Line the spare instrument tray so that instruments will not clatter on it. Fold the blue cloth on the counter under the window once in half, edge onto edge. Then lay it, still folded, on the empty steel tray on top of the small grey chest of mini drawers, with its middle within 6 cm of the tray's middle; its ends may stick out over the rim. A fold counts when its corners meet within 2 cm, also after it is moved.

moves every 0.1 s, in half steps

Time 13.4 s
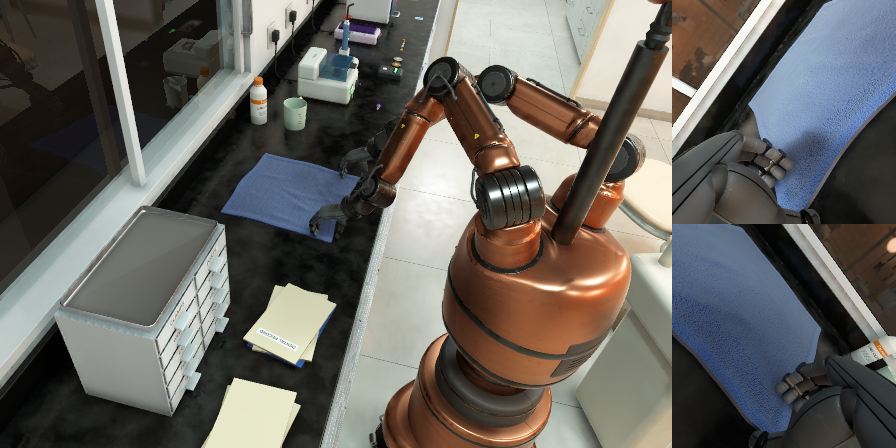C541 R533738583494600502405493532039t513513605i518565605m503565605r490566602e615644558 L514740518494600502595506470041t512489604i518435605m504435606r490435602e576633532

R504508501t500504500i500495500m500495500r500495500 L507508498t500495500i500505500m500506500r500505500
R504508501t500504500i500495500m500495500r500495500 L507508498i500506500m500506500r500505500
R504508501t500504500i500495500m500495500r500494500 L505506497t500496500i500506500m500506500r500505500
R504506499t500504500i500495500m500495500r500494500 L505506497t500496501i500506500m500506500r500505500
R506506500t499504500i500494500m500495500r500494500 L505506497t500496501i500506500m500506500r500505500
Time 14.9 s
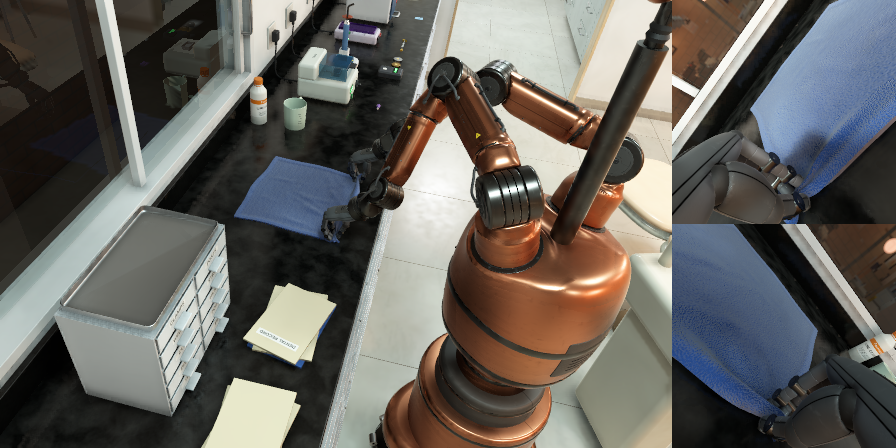C541 R536738582493600503406492532003t513527605i518543606m503544605r489540602e608638548 L518740517493600502595508470004t512474605i518458606m503457606r489459603e578633532

R507506498t500504499i500497499m500495500 L506506496t504469486i497518491m501509495e490498497
R507504498t500511497i499494498m500498499 L505504497t506461479i497522488m501513494e496500499
R505502497t502525490i498486494m500494496 L505500497e499498497
R504498499t504537481i497479489m501491494 L505498497
R503490499500500500500t506539477i497477487m501489493 L503492499t505462479i497523487m501513493
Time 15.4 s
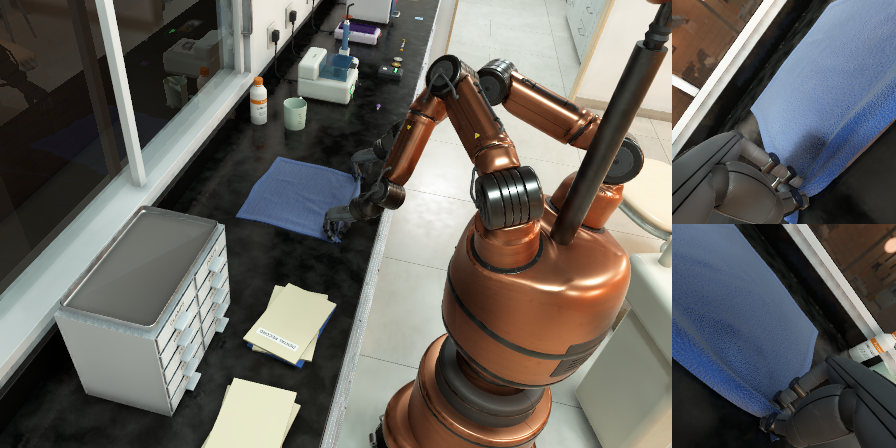C541 R537737582493600502406493532000t512530605i516542605m503542605r489538602e608637547 L519740517493600502595507470002t512472605i518458605m503458606r489462603e578631531

R503480499501500503500 L503482499t506461479
R503470497 L504470499
R506460496501500504500 L506460500501500498500t506461478i497524486
R506450494502500507500t505537478e500456475 L508452501499500496500
R508442494504500508500e502450469 L511442499499500496500
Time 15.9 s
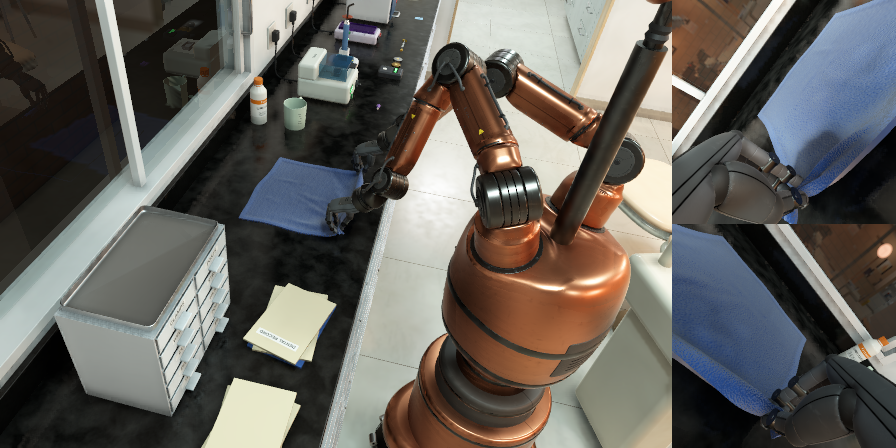C541 R538729581490599504406489532000t513531605i518542606m505543605r489538602e608629543 L520731517495600502595506470001t512472605i518457606m502458606r489462603e579621528

R511432493504500508500e510444474 L513434498499500496500
R515426492503500509500e518440476 L516428497499500496500
R517424493503500509500e522440476 L518428495499500496500
R519428493503500509500e524444478 L519432493497500495500
R519436493501500509500e525450481 L517438493
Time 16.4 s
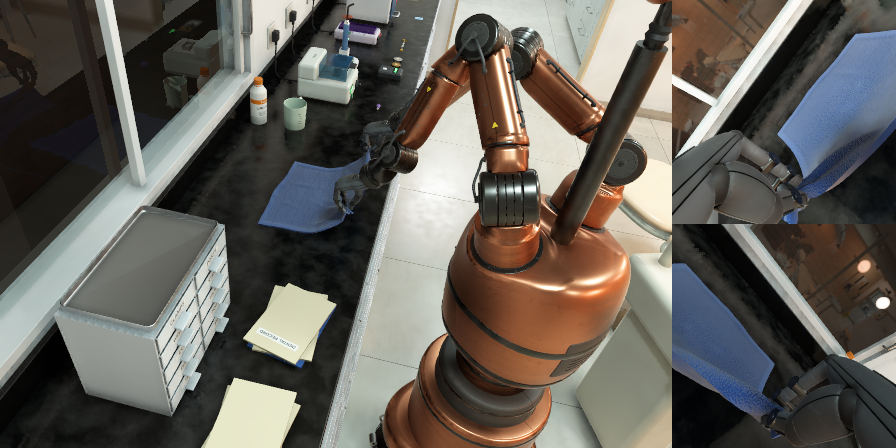C541 R542709579481598507407480532000t513531605i518542606m505543605r489538602e613613536 L524712516498600501595502469001t512472605i518458606m502458606r489462603e586600514

R517444493502500507500e524458485 L517444493499500497500
R514460494503500505500 L514462496499500497500
L507482498
hold
R499502502
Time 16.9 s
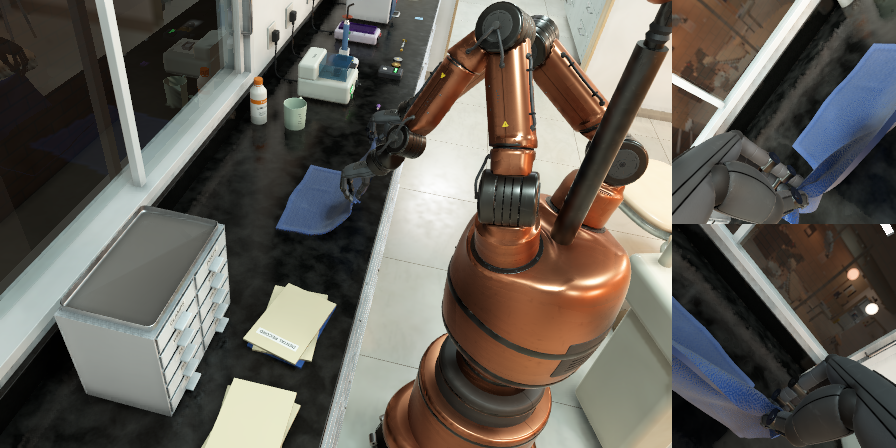C541 R544701578477597508408476532000t513531605i519542606m505543605r489538602e616607533 L527703515500600500595500469001t512472605i518458606m502458606r489462603e590592505

hold
hold
hold
hold
hold
hold
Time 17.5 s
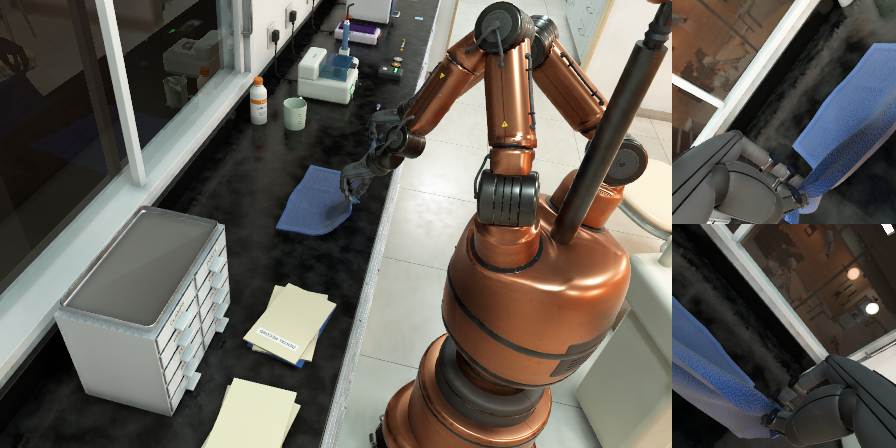C541 R544701578477597508408476532000t513531605i519542606m505543605r489538602e616607534 L526703515500600500595500469001t512472605i518458606m502458606r489462603e590592506

R488518505501494504500 L486516504503496505500
R475536511503490509500 L470534509503494509500
R465548518505490512500 L457544516504494514500
R458548518504494514500 L453546516505496518500
R455546517503496516500 L451544516506498521500m502513492e482580563
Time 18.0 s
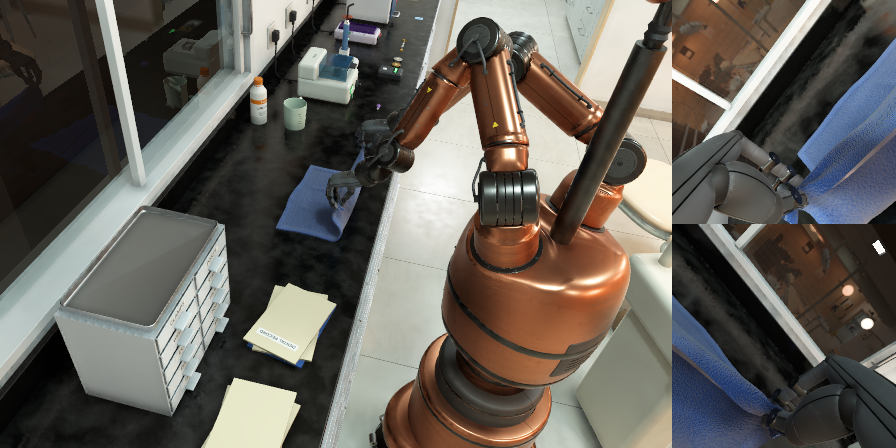C541 R536711582468594509409466525000t513531605i519542606m505543605r489538602e610618538 L517713519488599503596512474001t512472605i518457606m502458606r489462603e587605519

R452544520505498518500 L449542515507498523500e470574547
R449544521506500521500 L448542517507500523500e468572540
R449546521507502519500 L448542517505500523500m501514492e473578538
R453544521505500518500 L451540516506500521500e470572528
R457542518505500516500 L455540515504500520500e471568520
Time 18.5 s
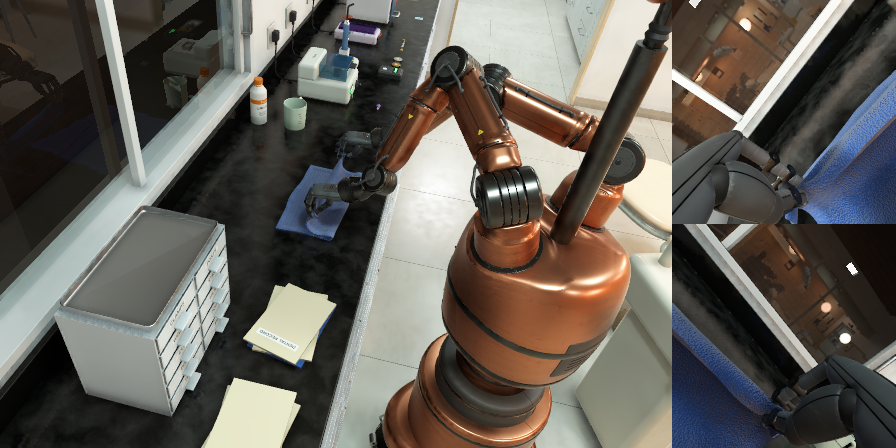C541 R522723588452587513416450523000t513532604i519542606m505543605r489538602e603639541 L502725523469595509591532475001t513471605i518457606m504457607r489462603e579625530

R459538516504500514500 L458536514505500518500e477566518
R462532513503500511500 L461532511504500514500e484560516
R469526511503500509500 L467524511503500509500i496526486
R476520509502500507500t505535480i496477488r500501500 L474518509502500507500t505463480i496525486
R486510506t503525488i498487493m499496496r499507501 L486510504501500504500t503473488i498516492m500507495r499494501
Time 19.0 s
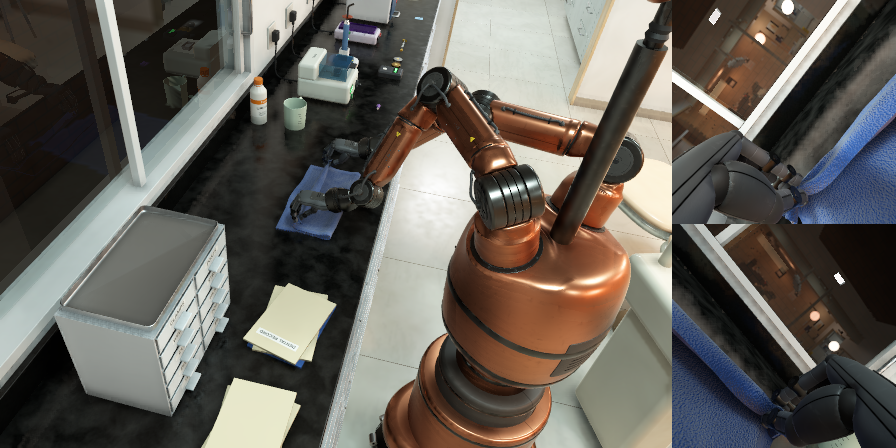C541 R512731591445582515421443521000t513532604i518542606m505543605r489538602e603658544 L493733526460591511588542476001t513470605i519456606m504457607r489462603e574639533

Rt500502498i499505499m499510499r499514502 L494502500t501496498i499495500m500490500r499484501
Rt500485500i500517500m498516500r498523500 Lt500513500i499484500m500480500r500476500
Rt501481500i501519499m499515500r500517500 Lt500517500i500482499m501484499r500484499
Rt500481500i501518499m499514500r502509499 Lt500518500i500483498m500487498r501493499
Rt500492500i500508499m500507500r502506499 L502498501t500508500i500492499m500495498r501495499
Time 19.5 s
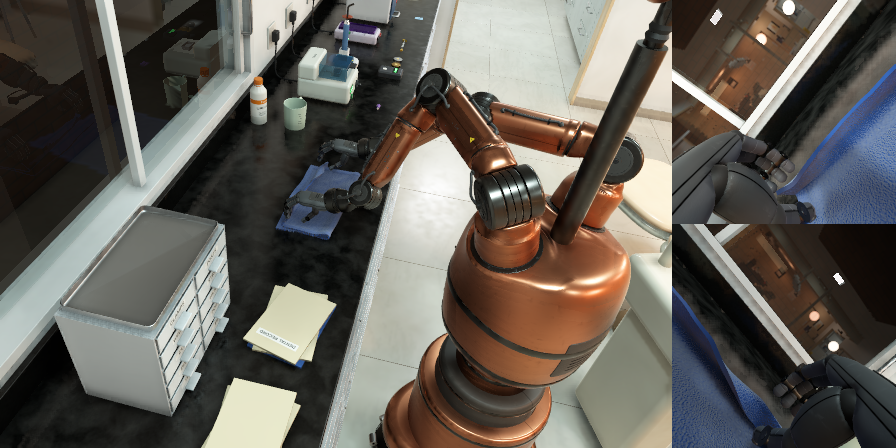C541 R512731591445582515421443521035t513515604i518564605m503562605r489560603e603659544 L493733526459591511588542476036t513485604i518436605m503437605r489441603e574640533

Ri500502500 Lt500502500i500498500m500498499
Rt500501501 Lt500499500
Ri500499501
Li500501500
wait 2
R500478500t500495500i500505500m500506501r500506500 L516490497497500491500t500506500i500493500m500494500r500493500
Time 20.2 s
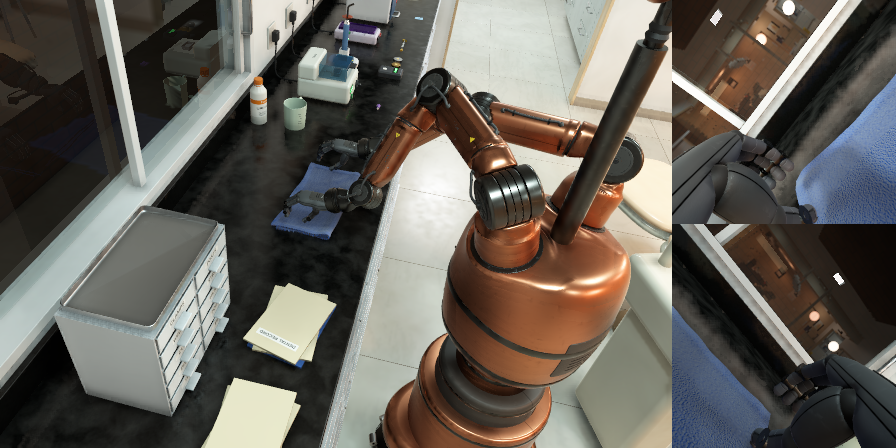C541 R512731591445582515421443521036t513515605i518564606m503564605r490564602e603659544 L493733526459591511588542476036t513485604i518437605m503436605r490436602e574640533

R500454500t500484500i500516500m500516501r500515500 L531484495494500479500t500507500m500493500r500492500
R501432498m500515500r500515500 L545482491494500473500
R509426499500502500500e497430489 L553488492493500470500
R534428500499506497500 L555496492492500472500
R562436503498510493500 L556506490493500477500
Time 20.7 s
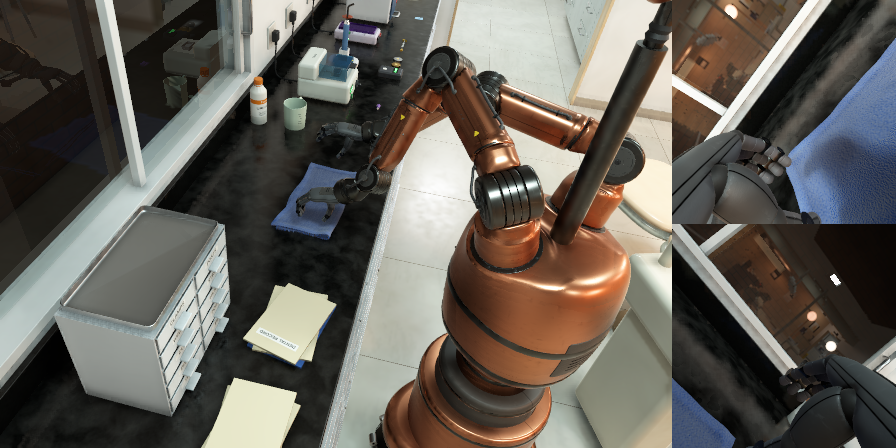C541 R515715591446582516421443523067t513500605i518579606m503579605r490580602e603641542 L505730524481598505595520474050t513492604i518430605m503429605r490429602e574624527

R585448504497514491500 L553510492495500482500
R597458506495516488500 L547514492497500484500
R601466505495516488500e528418479 L538520491497500489500
R602472503495518488500 L530524493498500493500
R601472505495518488500 L521524494499500496500
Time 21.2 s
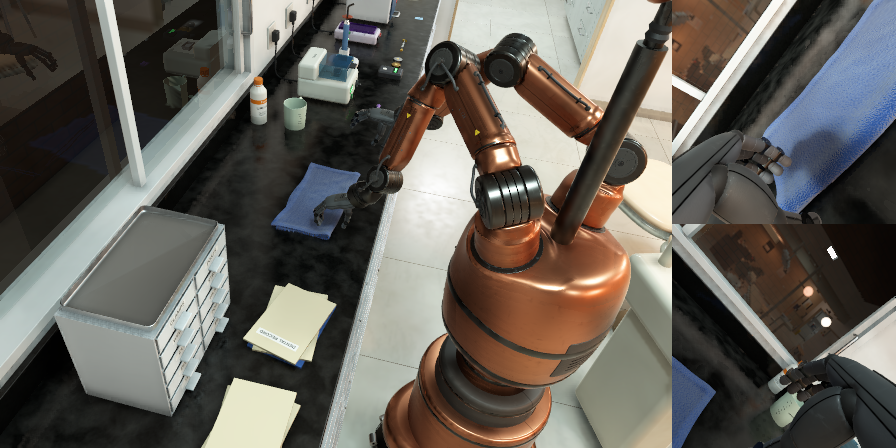C541 R541703593456588520420452537068t513499605i518580606m503580605r490580602e610617537 L517735522494600502596507474050t513492604i518430605m503429605r490429602e574621527

R603470506495518488500 L514522494
R601468505495518490500 L514514496
R601466505495518490500 L516508497
R599466505495520490500e548444482 L516502497
R599466505494522492500e548448480 L514500494
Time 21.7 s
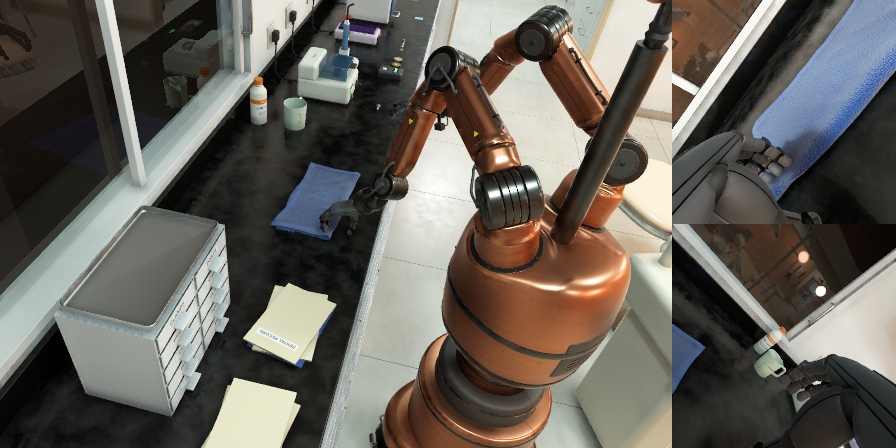C541 R569695594468592522424461553068t513499605i518580606m503580605r490580602e623600534 L522738521494600502596506474050t513492604i518430605m503429605r490429602e576624528

R599466505494522492500e554450484 L514500494
R597468506494520492500e557454487 L514500496
R593472505494520494500e555460486
R587474505494520494500
R578476504496520494500
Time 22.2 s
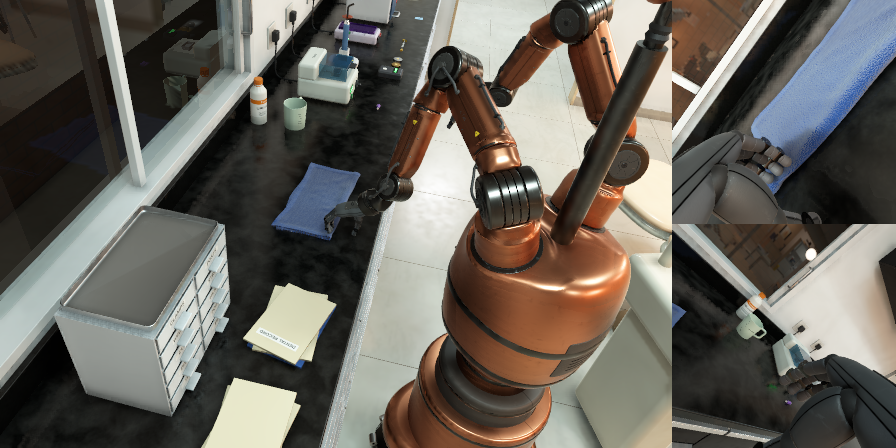C541 R595687596478595522434469569068t513499605i518580606m503580605r490580602e638588530 L524738520494600502596506474050t513492604i518430605m503429605r490429602e577624529

R574480505496518494500
R568482503495516496500
R558484502495514496500
R533490502
R510496501
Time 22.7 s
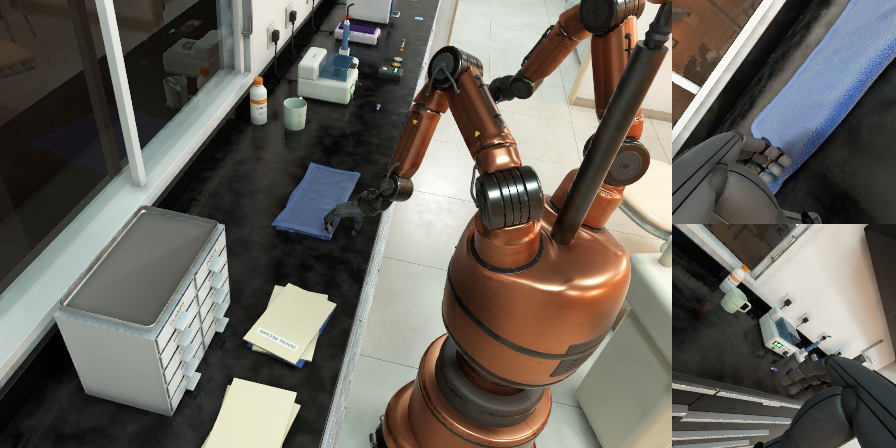C541 R611683597484597521443474578068t513499605i518580606m503580605r490580602e649583528 L524738520494600502596506474050t513492604i518430605m503429605r490429602e577624529

hold
hold
L498492499
L496486501
L486490504
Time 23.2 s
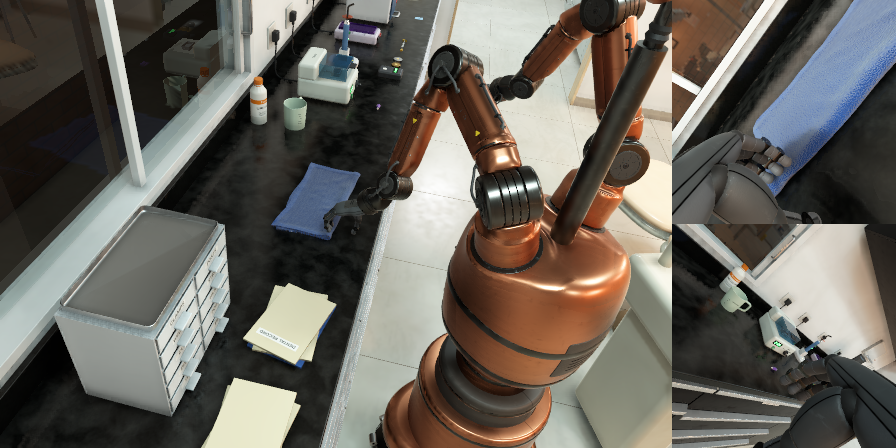C541 R612683597485597521443474578068t513499605i518580606m503580605r490580602e650583528 L524737521494600502596506474050t513492604i518430605m503429605r490429602e577623528

L477498505
R500500500500502500500 L480508504e491512503
L491516501
L500514500
L504504499
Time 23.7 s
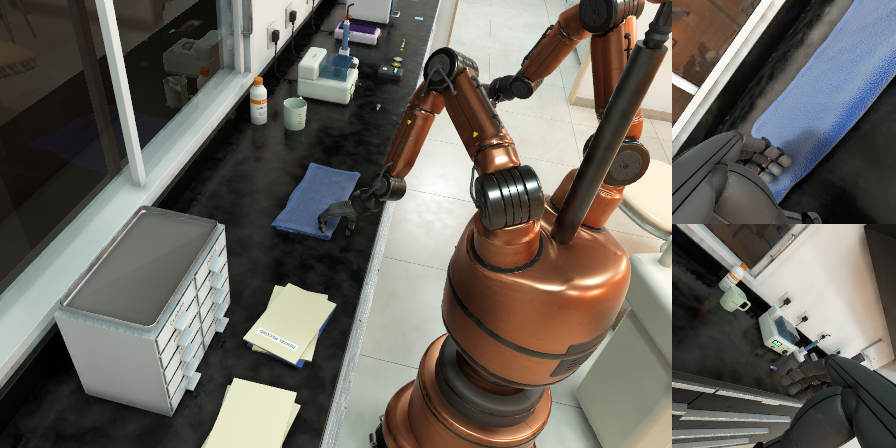C541 R612683597485597521443474578068t513499605i518580606m503580605r490580602e649583527 L520739521495600502596506474050t513492604i518430605m503429605r490429602e575625529

L509500499
L511500497m500500501
L512500495
L509500497
L507500498m500501500
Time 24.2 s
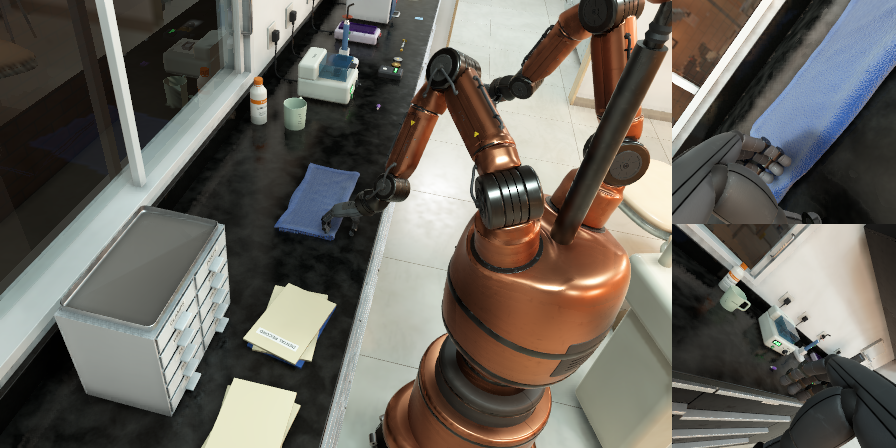C541 R612683597485597521443474578068t513499605i518580606m503580605r490580602e649583527 L523739521494600502596506474050t513492604i518429605m503429606r490429602e577626529

hold
hold
Lm500501500
R495500496500498500500t500505500i500495500m500495500r500494500 L500498500
R475502486501494498500t500509500i500491500 L498488499
R452508472499488497500t500503500i500497500m500495500 L496476501
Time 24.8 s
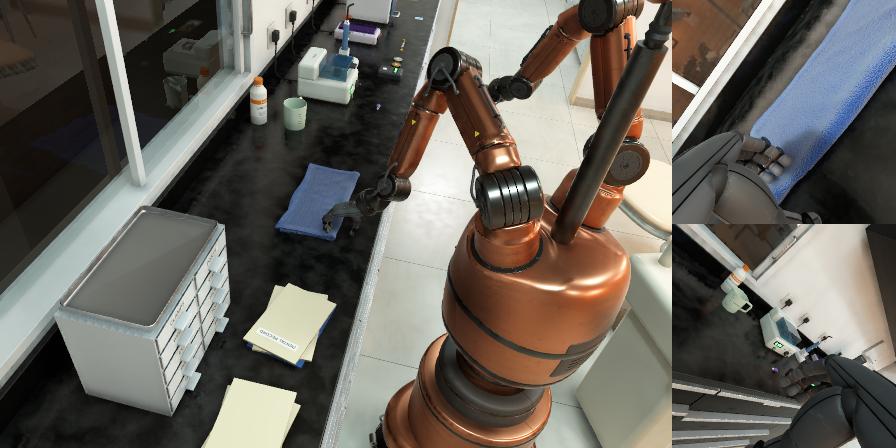C541 R609683595485597521442474577060t513503605i518575606m503576605r490576602e648583527 L523738521494600502596506474050t513492604i518429605m503429605r490429602e577624529

R438512463497486497500t500503500i500497500m500495500r500495500 L489466501
R434514462497484495500t500499500i500501500m500499500e461510483 L483462507499500497500
R432518462497482495500t500509500i500495500m500498500e457514484 L479468520498500493500
R431522459497482497500t500503500i500497500m500498500 L471474533499498491500
R427524458497484497500i500499500m500498500 L468480542497498489500
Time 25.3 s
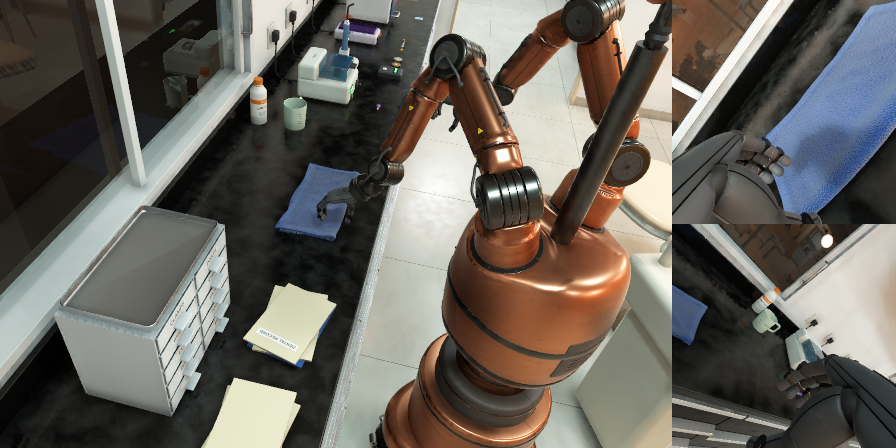C541 R592688585486598516430479568049t513509605i518570606m503572605r490571602e638586523 L518730525498600501597502474050t513492604i518429605m503430605r490429602e575615523

R425528457496482494500t501515498i500491499m500493499 L467484550496500486500
R422532454496480494500t500499500i500500499m500499500 L468490555497500484500
R420536454497482495500i500502500m500501500 L465492556497498484500
R418540453497482497500i500505500 L463496557496498486500
R417544452495480496500 L459500556495500488500
